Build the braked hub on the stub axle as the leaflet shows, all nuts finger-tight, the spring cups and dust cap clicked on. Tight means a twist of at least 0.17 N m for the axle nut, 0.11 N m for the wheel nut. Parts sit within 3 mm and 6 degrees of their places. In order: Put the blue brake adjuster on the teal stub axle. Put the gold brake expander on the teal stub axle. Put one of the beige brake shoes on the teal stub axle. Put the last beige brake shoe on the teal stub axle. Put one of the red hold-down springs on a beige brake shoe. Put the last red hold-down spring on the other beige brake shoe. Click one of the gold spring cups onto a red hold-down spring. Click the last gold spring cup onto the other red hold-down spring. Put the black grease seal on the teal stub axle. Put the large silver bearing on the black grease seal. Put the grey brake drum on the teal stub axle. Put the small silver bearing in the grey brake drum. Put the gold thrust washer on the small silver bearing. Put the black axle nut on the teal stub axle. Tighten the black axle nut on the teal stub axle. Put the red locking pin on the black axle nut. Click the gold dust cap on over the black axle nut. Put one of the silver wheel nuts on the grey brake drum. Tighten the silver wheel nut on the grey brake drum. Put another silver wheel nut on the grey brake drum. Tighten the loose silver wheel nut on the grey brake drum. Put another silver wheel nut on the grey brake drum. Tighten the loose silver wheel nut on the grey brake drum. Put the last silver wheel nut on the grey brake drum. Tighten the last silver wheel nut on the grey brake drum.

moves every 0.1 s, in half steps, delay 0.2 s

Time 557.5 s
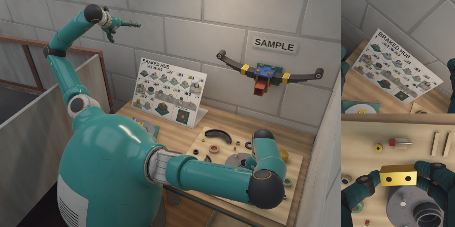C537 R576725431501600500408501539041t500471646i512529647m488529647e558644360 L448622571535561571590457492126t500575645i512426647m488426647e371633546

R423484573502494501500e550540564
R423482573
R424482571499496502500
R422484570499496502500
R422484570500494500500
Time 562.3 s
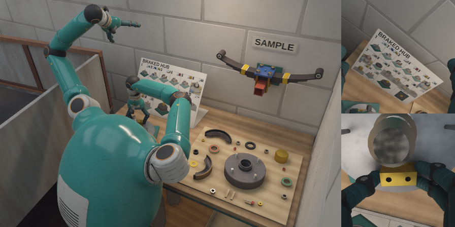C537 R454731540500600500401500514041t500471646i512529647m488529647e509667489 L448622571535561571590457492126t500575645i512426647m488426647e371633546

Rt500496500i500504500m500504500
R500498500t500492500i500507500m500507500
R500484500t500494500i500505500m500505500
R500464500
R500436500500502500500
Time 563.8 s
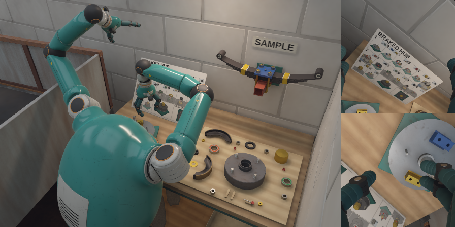C537 R472705524500600501411500455057t500462646i512536647m488537647e530654482 L448622571535561571590457492126t500575645i512426647m488426647e370633546

R578528434498424499500
R578528434497424501500
R578528434496426500500
R575528435498426499500
R575526435498424499500
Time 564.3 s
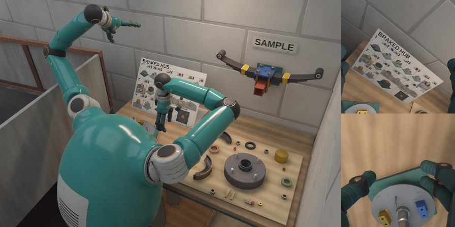C537 R493712506500600501463500407057t500462646i512536647m488537647e554662468 L448622571535561571590457492126t500575645i512426647m488426647e370633546

R578526434498424499500
R578526434498424499500
R576526433498424499500
R575526435498426499500
R575526435498426499500
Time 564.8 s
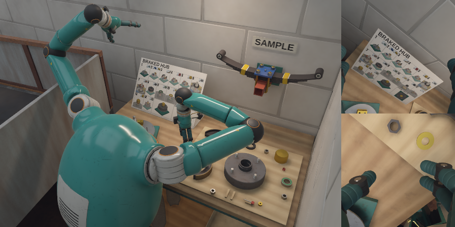C537 R514719488500600501532501405057t500462646i512536647m488537647e571670445 L448622571535561571590457492126t500575645i512426647m488426647e370633546

R575526435498424499500
R575526435498426499500
R570524439497430501500
R555518453498446499500
R536512470498464499500
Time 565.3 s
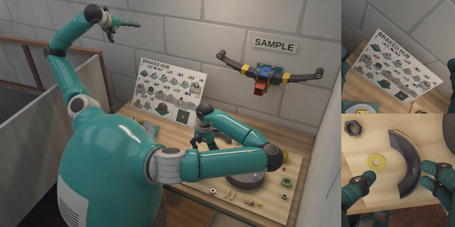C537 R534726470500600501585500447057t500462646i512536647m488537647e580673414 L448622571535561571590457492126t500575645i512426647m488426647e370633546

R517506487498480499500
R505502496
hold
hold
R501506503t500504500i500496500m500495500
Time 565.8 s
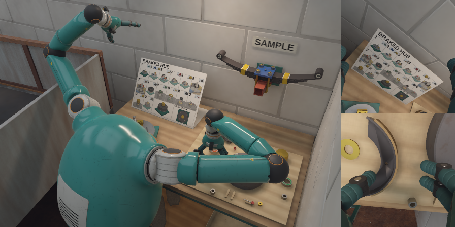C537 R541728465500600500595500469057t500462646i512536647m488537647e580671401 L448622571535561571590457492126t500575645i512426647m488426647e371633546

R500512504t500512500i500488500m500488500
R499514506t500512500i500488500m500487500
R500512507500498500500t500513500i500487500m500487500
R500514507t500505499i500496499m500495499
R500516504t500515495i500488496m500488496
R500520504t500504499i500496499m500496499
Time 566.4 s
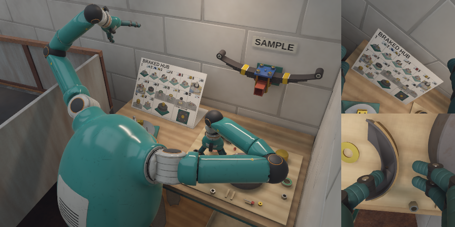C537 R541731466500600500595500469033t500474646i512525647m488524647e580673402 L448622571535561571590457492126t500575645i512426647m488426647e371633546

R501524503t500512496i500490497m500490497e501506503
R501528503t500496503i500502502m500502502
R500526500t500503500i500498500m500498500
R500516500t500494503i500504502m500505502
R500506500t500496501
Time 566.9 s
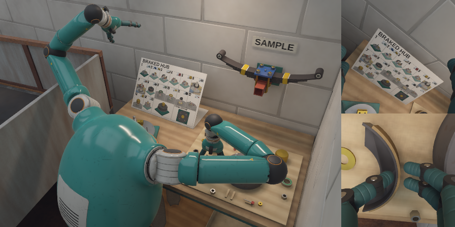C537 R541737467500600500595500470011t500486643i512515645m488514645e580676403 L448622571535561571590457492126t500575645i512426647m488426647e371633546

Rm500503501
Rt500496501
Rt500502501i500496500m500496500
Rt500503501m500495500
Rt500504501i500495500m500495500
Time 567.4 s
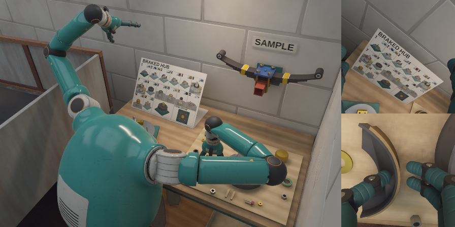C537 R541739467500600500595500470019t500482645i512518646m488519647e580677403 L448622571535561571590457492126t500575645i512426647m488426647e371633546

Rt500505500i500495500m500495500
Rt500505500i500495500m500495500
Rt500506500i500495500m500495500
Rt500505500i500495500m500495500
Rt500505500i500495500m500495500
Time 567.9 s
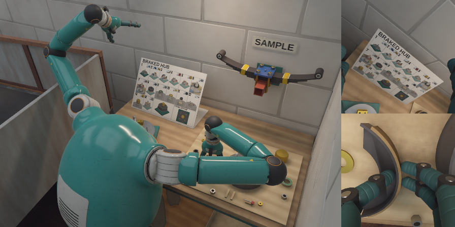C537 R541739467500600500595500470006t500488646i512511646m488511647e580677403 L448622571535561571590457492126t500575645i512426647m488426647e371633546

Rt500503499i500498499m500497499
Rt500509495i500494496m500493496
Rt500514492i500490494m500489494
Rt500515492i500489495
Rt500514493m500489495
hold
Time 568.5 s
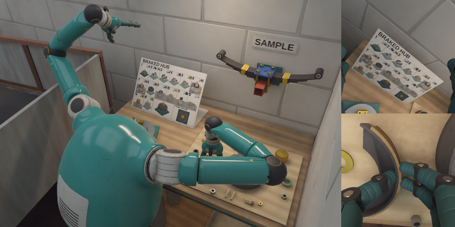C537 R541739467500600500595500470001t500491645i512509646m488508646e580677403 L448622571535561571590457492126t500575645i512426647m488426647e371633546

hold
R500486500
R496468502500498500500
R477456519502496501500
R454454538500492500500
R434464557500490500500
R423474568500488500500
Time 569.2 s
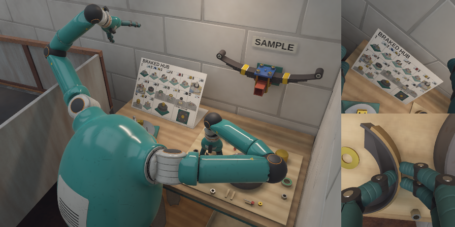C537 R539734468500600500596500471001t500491645i512509646m488508646e580675406 L448622571535561571590457492126t500575645i512426647m488426647e371633546

R417480570500488500500
R416480572500486500500
R416480572500486500500e453490616
R417478570500488500500
R416478569500488500500
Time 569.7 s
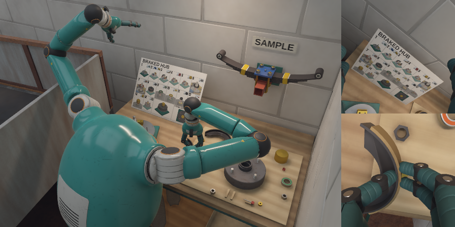C537 R519726486500600500598499482001t500491645i512509646m488508646e575677438 L448622571535561571590457492126t500575645i512426647m488426647e371633546

R416480569502486501500e435472592
R416478572502486501500e431456582
R417476570502486501500e425462577
R416478569502486501500
R417480570500488500500
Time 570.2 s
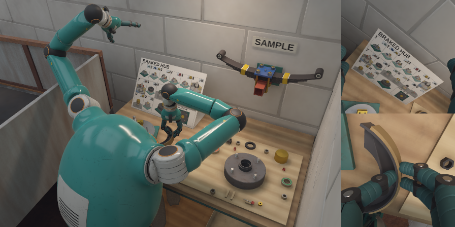C537 R496721505501600499600499494001t500491645i512509646m488508646e558670464 L448622571535561571590457492126t500575645i512426647m488426647e371633546

R420478569500488500500
R424484562502488501500
R447500543502492501500
R471516525502496501500
R491514511502498501500
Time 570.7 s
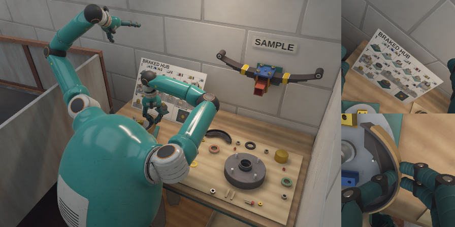C537 R474716524502600499600498506001t500491645i512509646m488508646e534665481 L448622571535561571590457492126t500575645i512426647m488426647e371633546

hold
hold
hold
R500508500497500510500
R502516501493500517500
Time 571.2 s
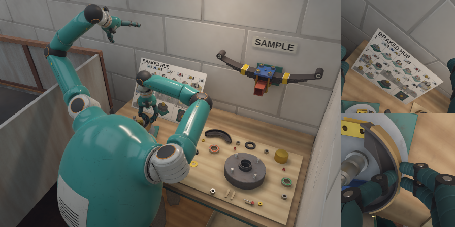C537 R470719527502600500600498508001t500491645i512509646m488508646e530666484 L448622571535561571590457492126t500575645i512426647m488426647e371633546

R503520499492500514500
R500520500496500507500
R498524499
R500524500
R500522500
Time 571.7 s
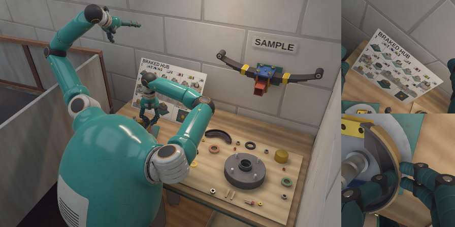C537 R470723527493600496599507508001t500491645i512509646m488508646e532671483 L448622571535561571590457492126t500575645i512426647m488426647e371633546

R500520500
R500512500
hold
hold
R500490500
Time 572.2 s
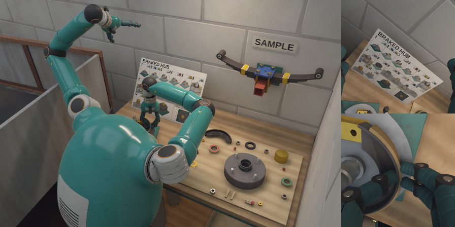C537 R470728527492600496599508508001t500491644i512509646m488509647e533673482 L448622571535561571590457492126t500575645i512426647m488426647e371633546

R500474500
R498450499
R498436499
R497454498503500490500
R494482499508500482500
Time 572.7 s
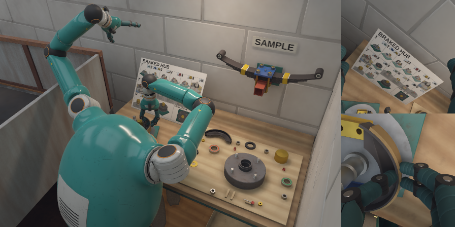C537 R470722527493600496599508508001t500491645i512509646m488509646e533670483 L448622571535561571590457492126t500575645i512426647m488426647e371633546

R494496499
R498498499503500495500
hold
hold
R503512502492500509500
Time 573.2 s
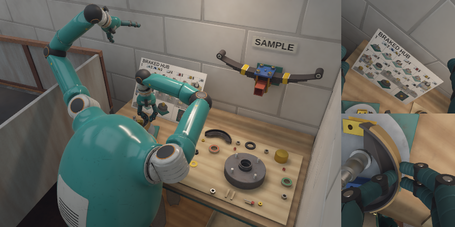C537 R469717527502600500600498508001t500491645i512509646m488509646e529664484 L448622571535561571590457492126t500575645i512426647m488426647e371633546

R504526505485502517500
R505532503486502515500
R502526501493500508500
R500524500
R500524500
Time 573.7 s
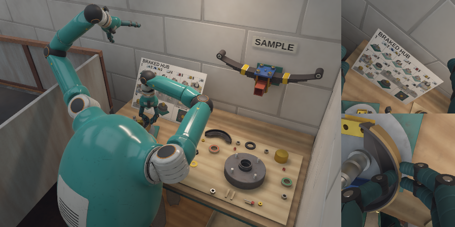C537 R470721527493600493599507507001t500491645i512509646m488509646e531669483 L448622571535561571590457492126t500575645i512426647m488426647e371633546

R500524500
R500522500
R498514499
Rt500512495m500487494
hold
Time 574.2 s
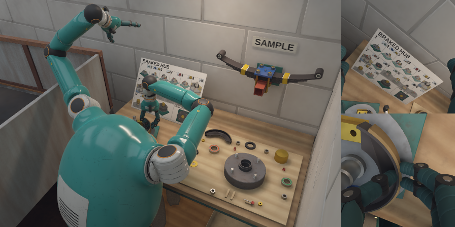C537 R470728527493599492599508507001t500491644i512509646m488509647e531673483 L448622571535561571590457492126t500575645i512426647m488426647e371633546

hold
R498490499
R498474499
R497448501
R498434499502500497500
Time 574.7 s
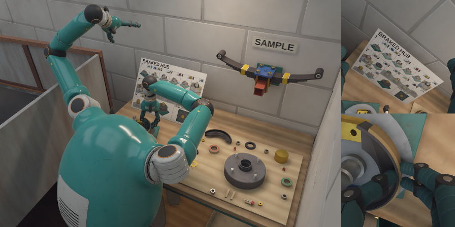C537 R470726527492599492599508507001t500491645i512509646m488509647e532673483 L448622571535561571590457492126t500575645i512426647m488426647e371633546

R498454496509500489500
R496484495515498483500t500514493i500491497
hold
R497498501504500498500
hold
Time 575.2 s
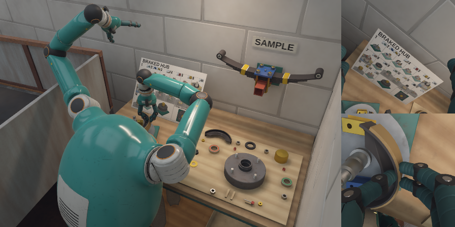C537 R469717527501600499600499509001t500490646i512508646m488508646e530665483 L448622571535561571590457492126t500575645i512426647m488426647e371633546

R500498500500500500500
R500500500
R503506499495502509500
R506514501490504517500
R508518502486504520500
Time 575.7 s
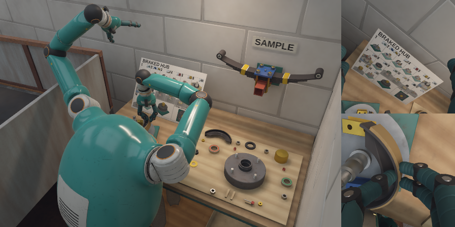C537 R469717527501600500600499508001t500490646i512508646m488508646e529664484 L448622571535561571590457492126t500575645i512426647m488426647e371633546

R506520501487502518500
R504520500492502514500
R502518501
R500516500
R500514500
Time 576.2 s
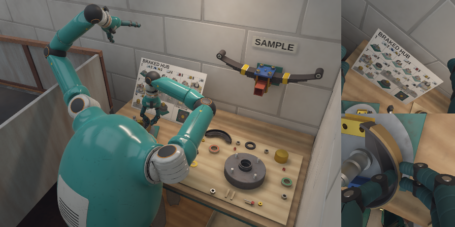C537 R470722527486598490599515505001t500490646i512508646m488508646e534672482 L448622571535561571590457492126t500575645i512426647m488426647e371633546

R500510500
hold
hold
hold
R500504500
R500510500
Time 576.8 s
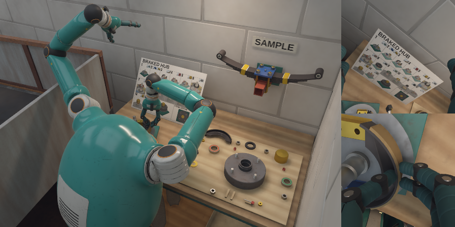C537 R470725527486599491599515505001t500490646i512508646m488508646e534674482 L448622571535561571590457492126t500575645i512426647m488426647e371633546

R500512500
R500512500
hold
hold
hold
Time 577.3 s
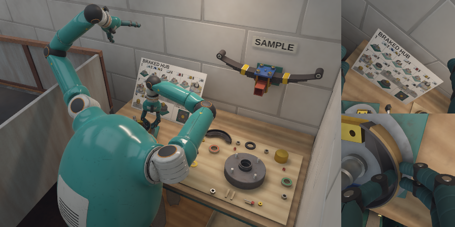C537 R470728527486599491599515505001t500490645i512508646m488508646e534675482 L448622571535561571590457492126t500575645i512426647m488426647e371633546

R500500500t500511495i500493497m500492496
R500500500500498500500t500504498i500498499m500497499
Rt500499500i500501500m500501500
R500500500500502500500t500498500i500502500m500502500
R500500500500502500500t500497500i500503500m500503500
R500498500t500496500i500504500m500504500
R501484498t500494500i500506500m500506500
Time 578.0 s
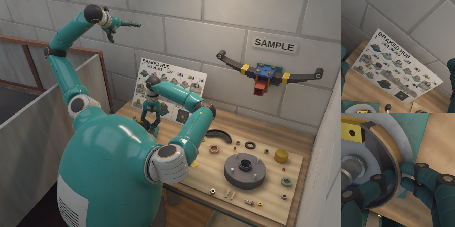C537 R470728527486599491599515505004t500488646i512510646m488510646e534675482 L448622571535561571590457492126t500575645i512426647m488426647e371633546

R505470499500498500500
R528468500502488501500m500504500
R557474501504478500500
R583490500505470499500
R597502501507464500500
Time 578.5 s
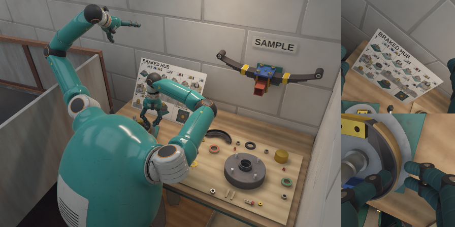C537 R473723527486599491599515509017t500482646i512516646m488516646e535673481 L448622571535561571590457492126t500575645i512426647m488426647e371633546

R601508501508460498500
R604508501506460497500
R602510500506460497500
R603510502506460497500
R603508502506460497500
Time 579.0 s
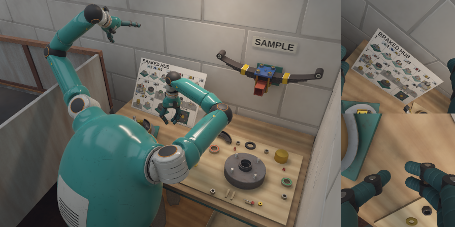C537 R498723527490599494590512541018t500482646i512517646m488517646e550673472 L448622571535561571590457492126t500575645i512426647m488426647e371633546

R601508501505460496500
R601508501505460496500
R602508500504460498500
R604508501505460496500
R601508501505460496500
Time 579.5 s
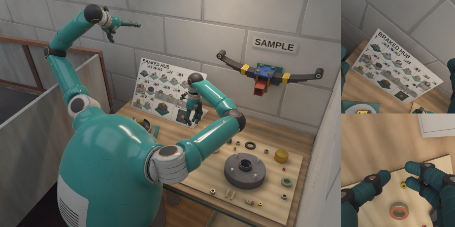C537 R526725528495600496569506572018t500482646i512517646m488517646e560673462 L448622571535561571590457492126t500575645i512426647m488426647e371633546

R597508501505460496500
R590508501505462496500
R571506502502472497500
R546504501501482498500
R523502500501490498500
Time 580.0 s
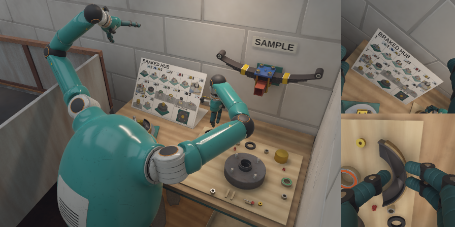C537 R554728528499600500538501592018t500482646i512517646m488517646e566673454 L448622571535561571590457492126t500575645i512426647m488426647e371633546

hold
hold
hold
hold
R495508501t500498500i500502500m500502500
R489518503500498500500
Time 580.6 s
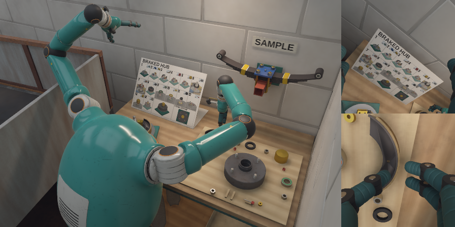C537 R560728528500600500530500595018t500482646i512517646m488517646e567673453 L448622571535561571590457492126t500575645i512426647m488426647e371633546

R486524504i500502500
R488526505500498500500
R492528502
R496528500
R497528501
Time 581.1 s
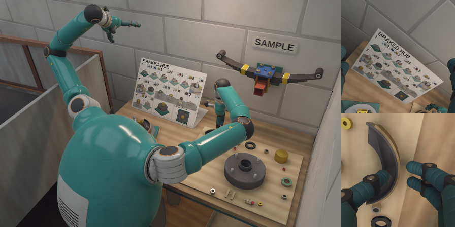C537 R557734529500600500529500596022t500480646i512519646m488519646e566675454 L448622571535561571590457492126t500575645i512426647m488426647e371633546

R499526502
R500516500
hold
hold
Rt500505500i500496500m500495500
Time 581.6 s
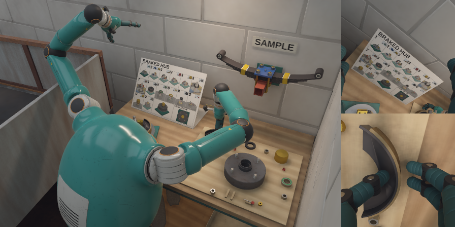C537 R557739529500600500529500596022t500480646i512519646m488519646e566678454 L448622571535561571590457492126t500575645i512426647m488426647e371633546

hold
Rt500506500i500496500
Rt500505500i500495500m500495500
Rt500505500m500495500
Rt500505500i500495500m500495500
Rt500505500i500495500m500495500
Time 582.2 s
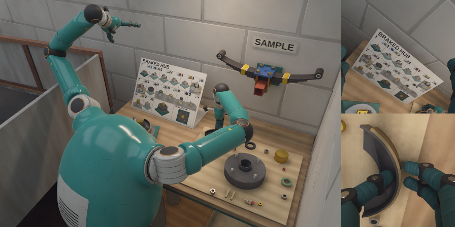C537 R557739529500600500529500596011t500486646i512514646m488514647e566678454 L448622571535561571590457492126t500575645i512426647m488426647e371633546

Rt500505500i500495500m500495500
Rt500500499i500495500m500500499
Rt500505498i500497499m500496498
Rt500510495i500494497m500492497
Rt500516493i500490495m500489496
Rt500516492i500490495m500489495
R500492500i500489495m500488495
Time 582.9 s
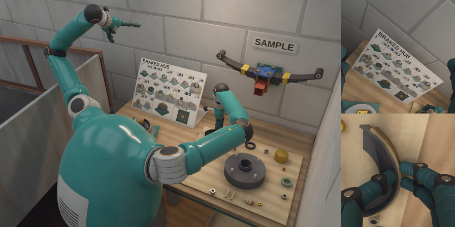C537 R557739529500600500529500596001t500490645i512508647m488509647e566678454 L448622571535561571590457492126t500575645i512426647m488426647e371633546

R500478500
R490460501501510498500
R470452499501530498500
R448452497500550500500
R434460498499564502500
R427468499500574500500
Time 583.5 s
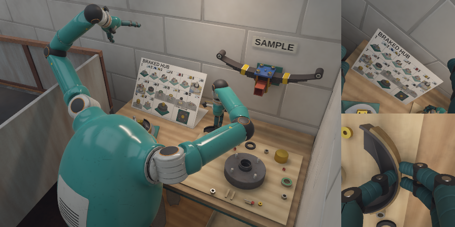C537 R554732529500600500538499592001t500491645i512508646m488509647e566675454 L448622571535561571590457492126t500575645i512426647m488426647e371633546

R425472498500578500500
R425472498500576500500
R425470498500576500500
R423470497499578502500
R426472496499578502500
